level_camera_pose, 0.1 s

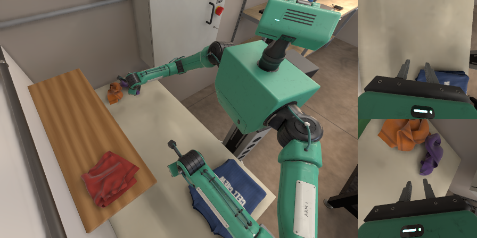R -274 867 862, -19 86 47, 15 -45 88, 31. L 34 731 266, -17 94 30, 88 0 48, 41. Base. Camera 1776, 4 81 58, 100 -5 0
R432717465481586547515455588031 L508683317483594530588500548041 B500500500

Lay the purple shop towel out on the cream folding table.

R432718469481581556506444583028
